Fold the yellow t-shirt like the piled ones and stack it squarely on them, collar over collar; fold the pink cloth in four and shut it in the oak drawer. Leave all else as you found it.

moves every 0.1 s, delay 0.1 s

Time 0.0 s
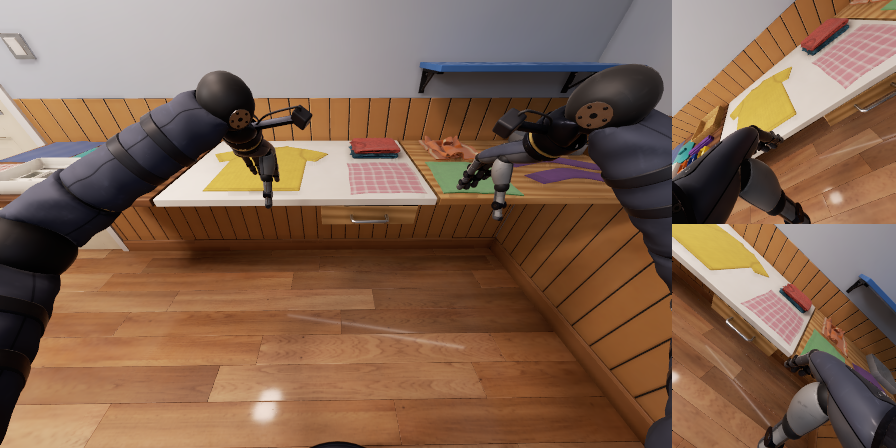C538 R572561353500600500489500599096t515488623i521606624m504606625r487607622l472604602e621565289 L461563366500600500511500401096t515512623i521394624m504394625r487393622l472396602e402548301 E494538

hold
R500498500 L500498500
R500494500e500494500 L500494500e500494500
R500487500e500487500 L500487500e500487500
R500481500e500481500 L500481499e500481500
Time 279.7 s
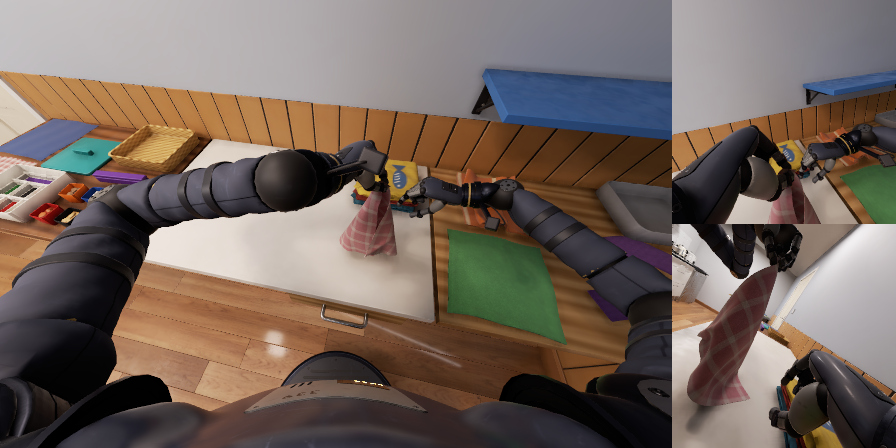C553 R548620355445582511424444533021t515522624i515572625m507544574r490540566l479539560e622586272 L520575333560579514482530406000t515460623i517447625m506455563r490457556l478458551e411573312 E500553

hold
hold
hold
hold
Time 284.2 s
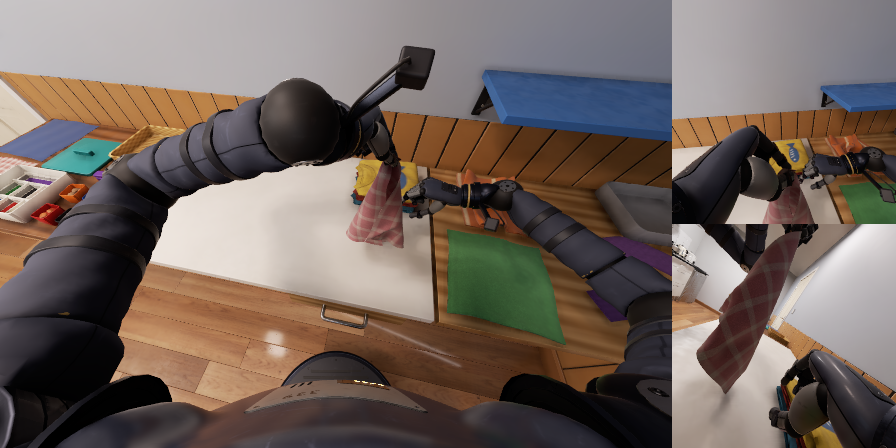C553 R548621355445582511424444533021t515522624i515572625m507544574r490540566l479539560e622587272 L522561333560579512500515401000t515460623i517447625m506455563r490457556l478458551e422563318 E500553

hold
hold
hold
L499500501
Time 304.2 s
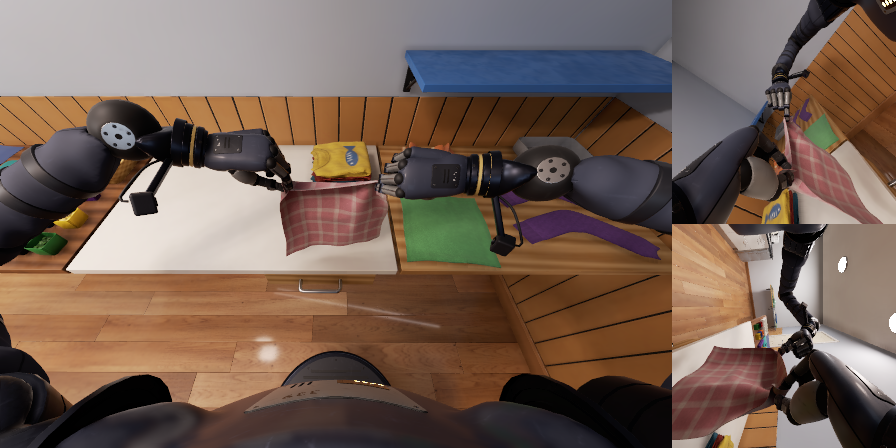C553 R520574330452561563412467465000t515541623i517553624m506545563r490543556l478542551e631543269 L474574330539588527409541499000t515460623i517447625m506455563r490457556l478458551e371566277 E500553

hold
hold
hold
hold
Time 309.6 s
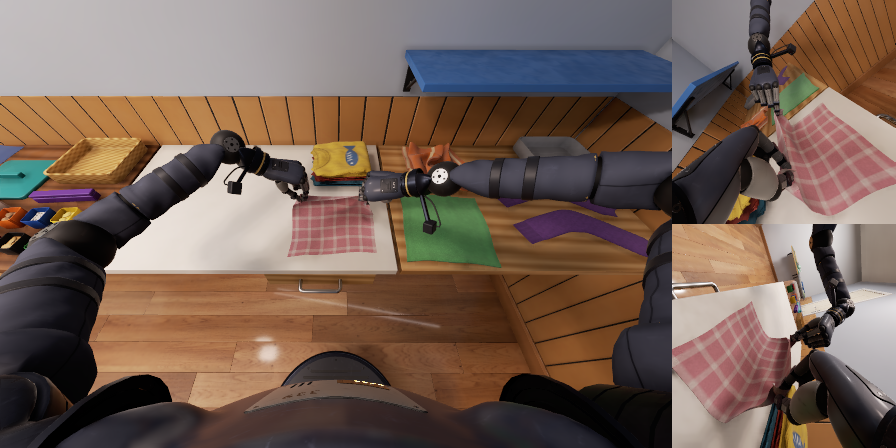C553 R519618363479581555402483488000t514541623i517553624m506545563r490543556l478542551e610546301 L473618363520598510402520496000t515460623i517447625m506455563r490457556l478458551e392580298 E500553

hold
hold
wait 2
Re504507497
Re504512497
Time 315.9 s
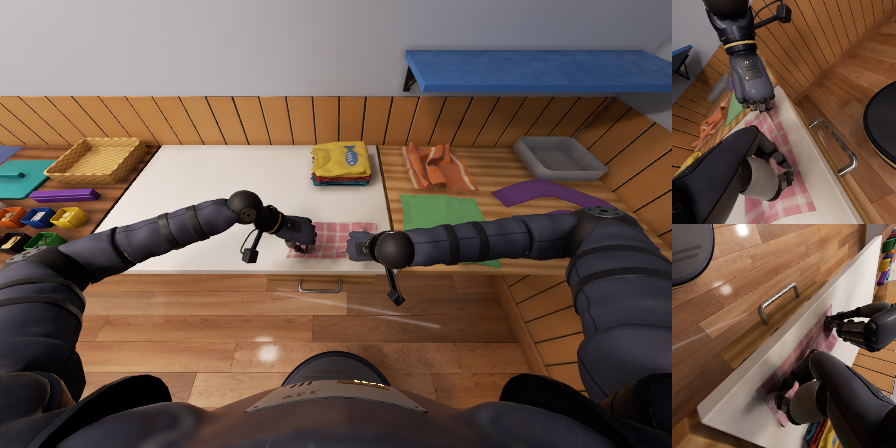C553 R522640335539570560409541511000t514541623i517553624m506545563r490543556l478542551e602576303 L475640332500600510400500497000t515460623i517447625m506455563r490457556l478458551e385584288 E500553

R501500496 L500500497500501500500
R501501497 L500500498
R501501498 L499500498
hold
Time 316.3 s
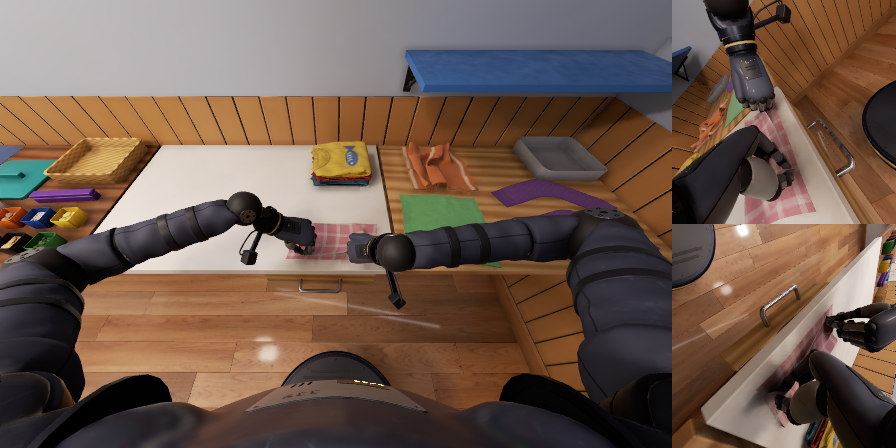C553 R522640333539570560409541511000t514541623i517553624m506545563r490543556l478542551e602576303 L475640331500599510400500498000t515460623i516447625m506455563r490457556l478458551e384584288 E500553

R500500499
L500500500
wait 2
Rt502509497 Li502511496
Rt502504499i501496499m500500502r500498502l501499502 Lt501495498i501505497m500500502r500501502l500501501
Rt501495501i499505501m500499507r500496505l501497504 Lt501505500i500495500m500503505r500502507l501502505
Rt501489501i499510501m500499507r500499506l500498506 Lt500512501i498489500m500501511r500502506l501503506
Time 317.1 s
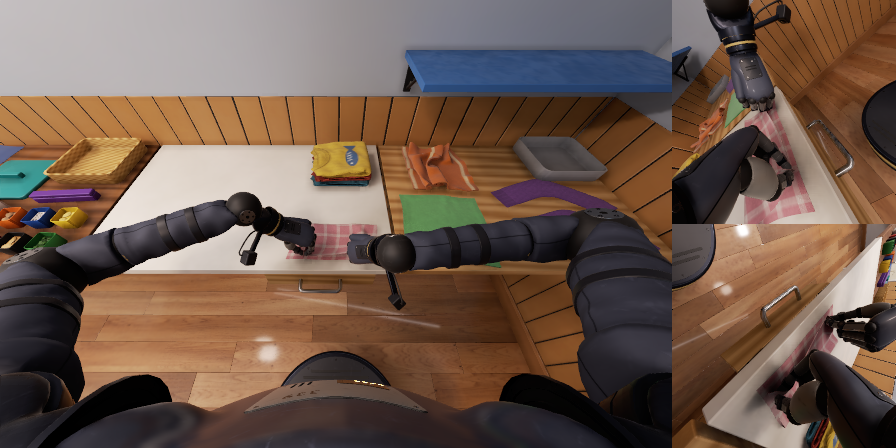C553 R522640333539570560409541511000t514540623i517554624m506545565r490541558l478541553e602576303 L475640331500600510400500497000t515460623i517445624m506456565r490459559l478460553e384584288 E500553

Rt500488501i498511501r500499505l500499504 Lt500513502i498488501l501501506
Rt500492501i499507501m500500502l500500502 Lr500500502l500500504
Rt500497501m500500502r500500502l501500502 Lt500503501i500497501r500500502
Rm500500502r500500502 Lr500500502
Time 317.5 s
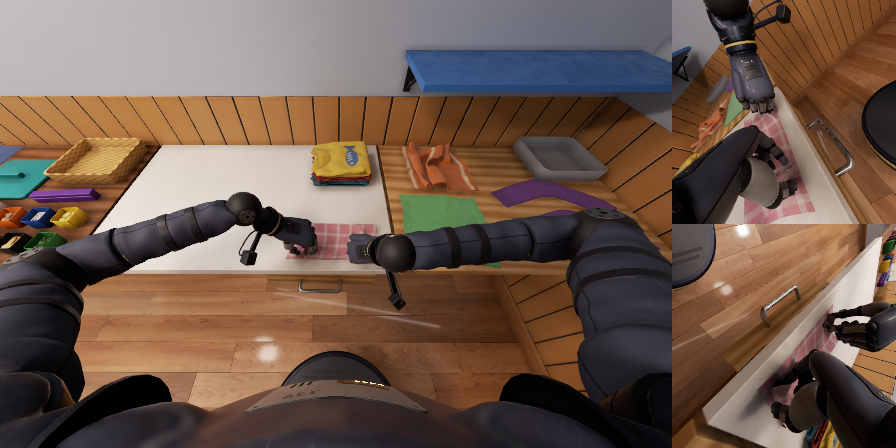C553 R522640333539570560409541511010t515529625i515564626m506544571r490541564l479540558e602576303 L475640331500600510400500497012t515472625i515434626m506456574r490459564l478461559e384584288 E500553

Rt500501500m500500502r500500502 Lt500499500r500500502
Ri500499500m500500502r500500502l500500502 Lr500500502
Rr500500502
Rm500500502
R500500499
R501499494 L500498500
R501499489 L500496499
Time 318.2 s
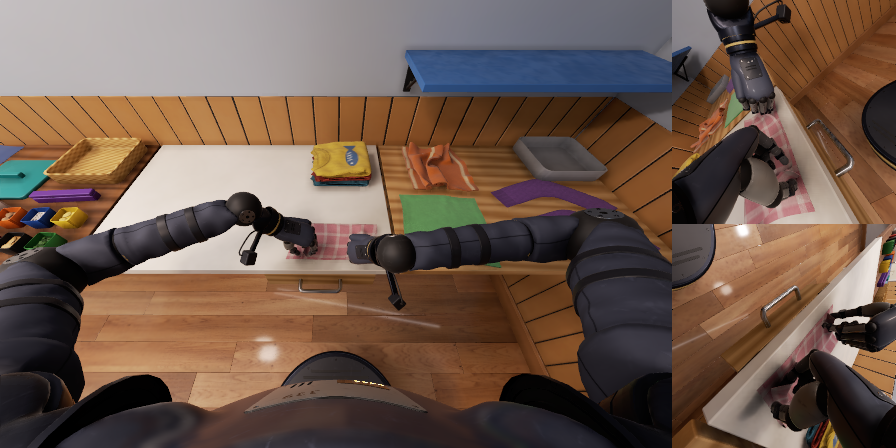C553 R522640332539570560409541511009t515530625i515564626m507544574r490540566l478540560e602576302 L475640331500600510400500497012t515472625i515434626m506456574r490460566l479461559e384584288 E500553

R502499486e502499499 L499494499
R503498486499499501500 L499493499
R503494486498498504500 L499492499
R505491487496498506500 L498492499
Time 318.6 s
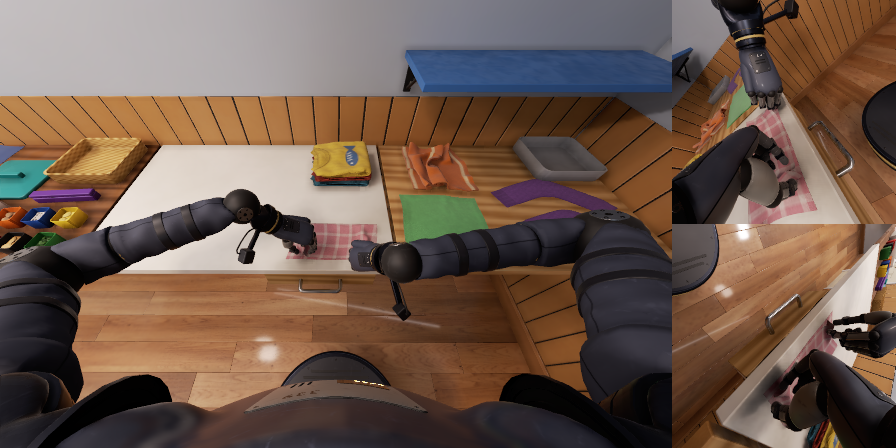C553 R523639326536572559408539509009t515530625i515564626m507544574r490540566l478540560e605576300 L475637331500599510400500497012t515472625i515434626m506456574r490460566l479461559e384583288 E500553

R507488489495498508500 L498492498
R508486491495497509500 L498491498
R507486494495498509500 L498491498
R505487498494498508500 L497491498
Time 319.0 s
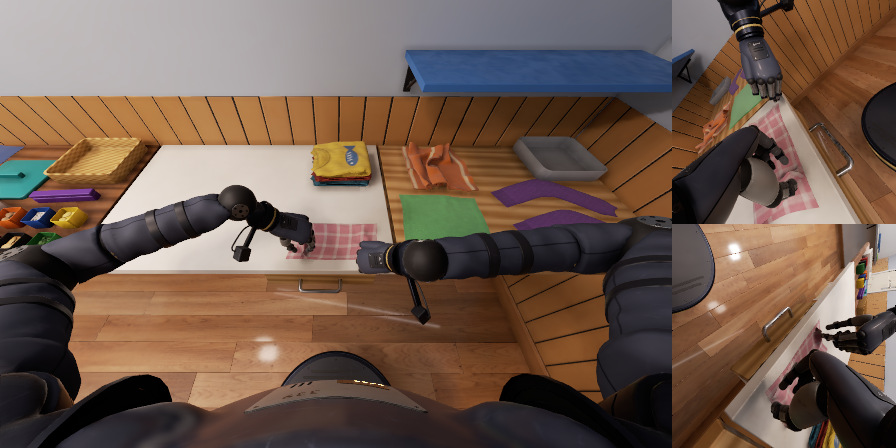C553 R526633322525580555404527503009t515530625i515564626m507544574r490540566l478540560e614571293 L474633330500599510400500497012t515472625i515434626m506456574r490460566l479461559e382581287 E500553

R504488501493499508500 L497491498
R504488502493500508500 L497491499
R504489501494500508500 L497492498
R503490500494500507500 L496493498
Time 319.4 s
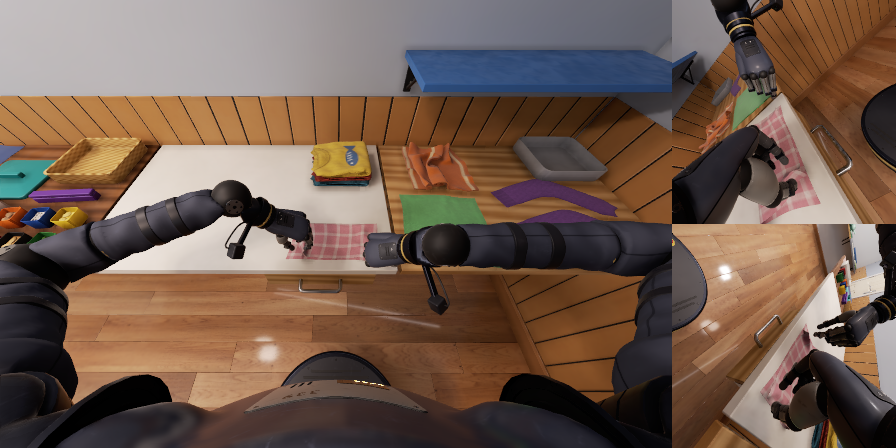C553 R527629322514587547401516500009t515530625i515564626m507544574r490540566l478540560e620565288 L473630329500599510400500497012t515472625i515434626m506456574r490460566l479461559e381579286 E500553

R503492501495500506500 L496493498
R502493501495500506500 L497494498
R502494501496500505500 L497495498
R501494501497500504500 L498496499
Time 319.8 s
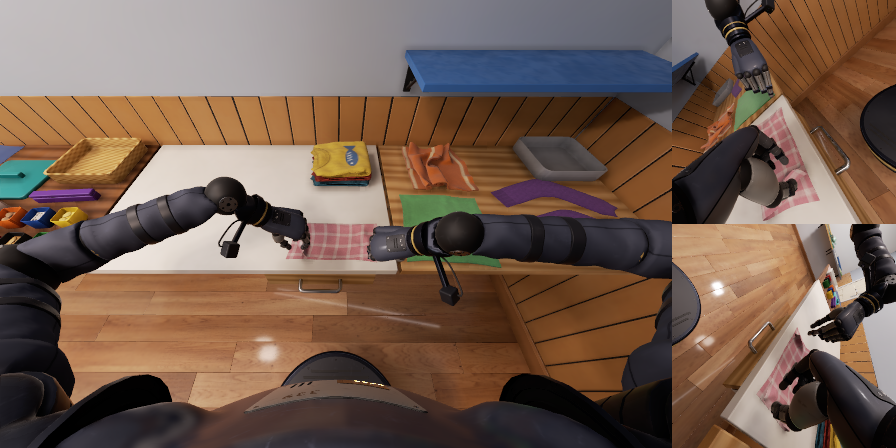C553 R528626322507591540400508499009t515530625i515564626m507544574r490540566l478540560e623562285 L471627328500600510400500497012t515472625i515434626m506456574r490460566l479461559e379578285 E500553

hold
R500499500499500501500
hold
hold
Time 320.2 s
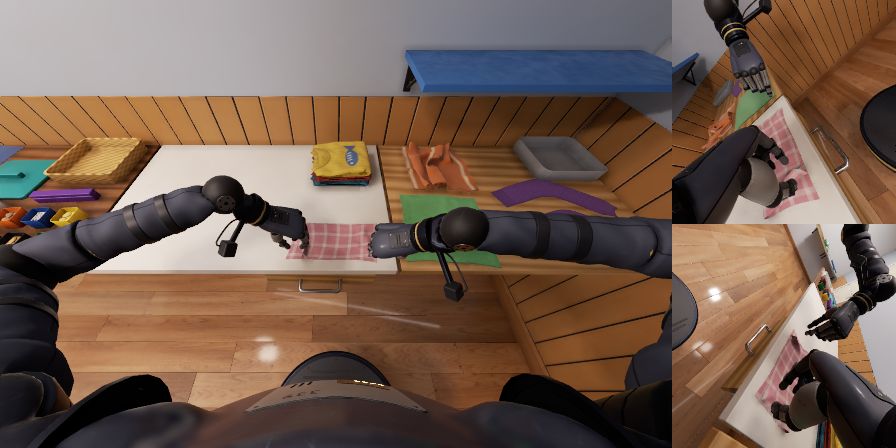C553 R528625322504592539400505499009t515530625i515564626m507544574r490540566l478540560e624561284 L471626328500599510400500497012t515472625i515434626m506456574r490460566l479461559e379578285 E500553

B498500500
B489500500
B474500500
B460500499
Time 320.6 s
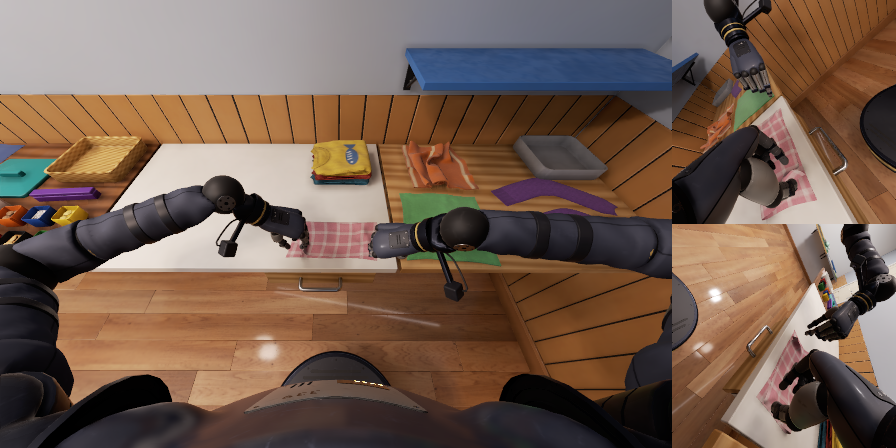C554 R528625322504592538400505499009t515530625i515564626m507544574r490540566l478540560e624561282 L471627328500600509400500497012t515472625i515434626m506456574r490460566l479461559e379578283 E500553

B453500499
B454500499
B464500499
B480500499
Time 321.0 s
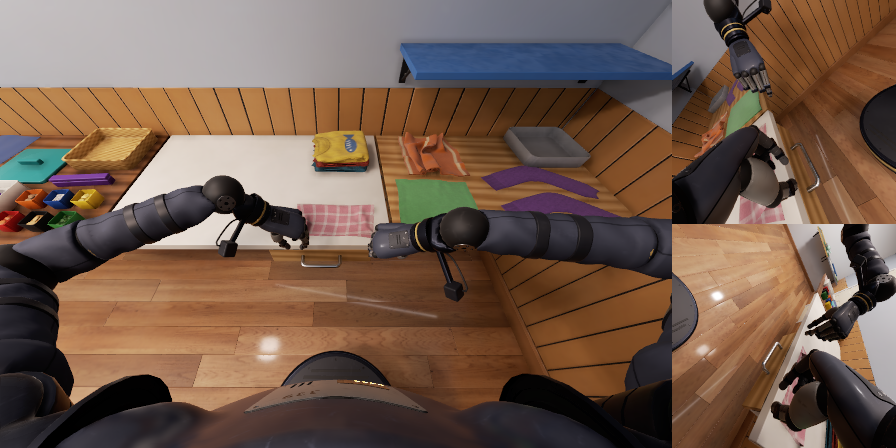C553 R528624323504592539400505499009t515530625i515564626m507544574r490540566l478540560e624562286 L471626329500599511400500498012t515472625i515434626m506456574r490460566l479461559e379578287 E500553

L499502504
hold
hold
hold
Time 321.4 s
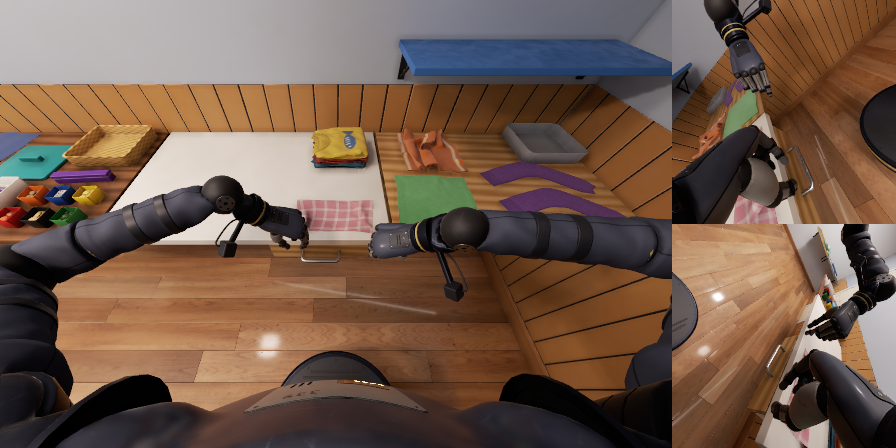C553 R528625322505592539400505499009t515530625i515564626m507544574r490540566l478540560e624561283 L471627328500600510400500497012t515472625i515434626m506456574r490460566l479461559e379578284 E500553

hold
hold
hold
R500500504t500496500i500505500 L500501501500497498500t500504500i499496500
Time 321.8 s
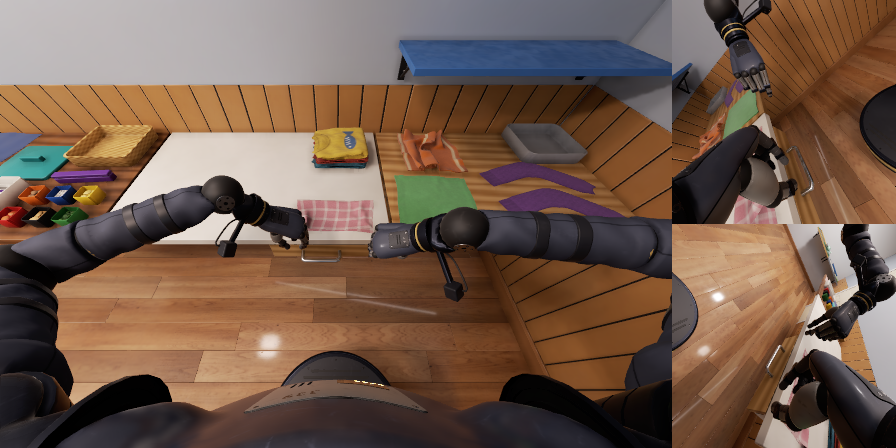C553 R528625322504592539400505499009t515530625i515564626m507544574r490540566l478540560e624561284 L471626328500600510400500497012t515472625i515434626m506456574r490460566l479461559e379578285 E500553

R500499507499500500500t500487500i500513500 L501501499499494497500
R500499509499500501500t500485500i499515500 L501501499499492496500i500497500
R500499511498500501500 L501502499499491495500
R500499512 L501502500499490494500
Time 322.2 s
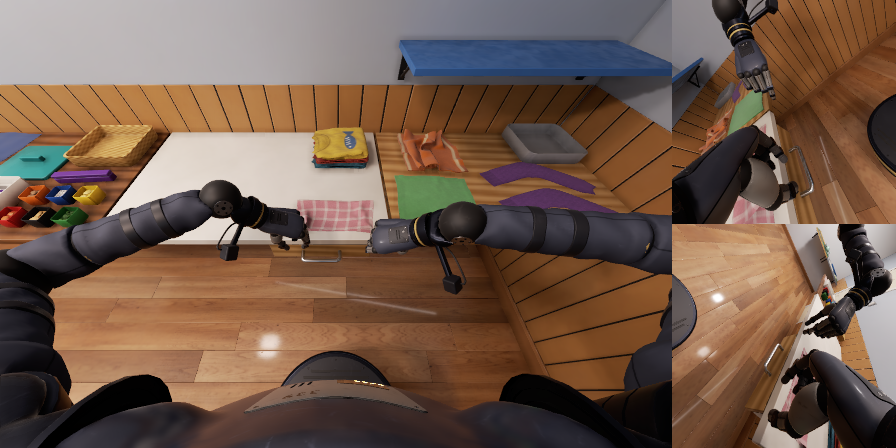C553 R528625326504593537400505499030t515516625i515578626m507544574r490540566l478540560e623561285 L471627328504600509401505487017t515475625i515431626m506456574r490460566l479461559e377579282 E500553

R499499514498500501500i500501500 L502503500499489494500
R499499514498500501500 L502503499499488494500
R500499515498500501500 L502504499499488493500
R500499516498500501500 L502504500498487493500
